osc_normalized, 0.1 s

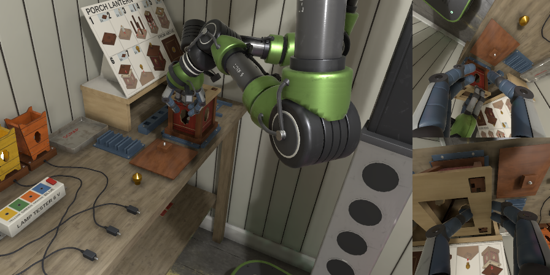R 478 -70 161, 24 5 -97, -15 99 1, 28, tips 0 -22 144, 12 23 146, -12 23 146. L 378 76 216, 21 -27 -94, 79 62 0, 21, tips 0 19 145, 12 -18 146, -12 -19 146. Base. Camera -115 742 668, 44 -71 -55, -83 -56 6

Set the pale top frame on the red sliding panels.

[0.000, 0.000, 0.000, 0.000, 0.000, 0.000, 0.53, 0.000, -0.015, 0.000, 0.000, 0.013, -0.006, 0.000, 0.013, -0.006, 0.000, 0.000, 0.000, 0.000, 0.000, 0.000, 0.25, 0.000, 0.000, 0.000, 0.000, 0.000, 0.000, 0.000, 0.000, 0.000, 0.000, 0.000, 0.000]
